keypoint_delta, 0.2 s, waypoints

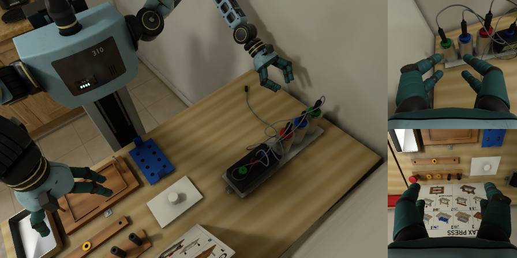R -283 460 165, 0 100 0, 82 0 57, 112, tips 19 -66 131, 19 66 131, -19 66 131, -19 -66 131. L 258 618 633, 54 47 -70, -84 25 -48, 37, tips 19 27 131, 19 -27 131, -19 -26 131, -19 27 131. Base. Camera 776, -7 81 59, 100 9 0

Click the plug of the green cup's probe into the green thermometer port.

R500501499500500499500499499 L481478517426593587432602548t500501500i500500500m500500500r500500500 B500500500
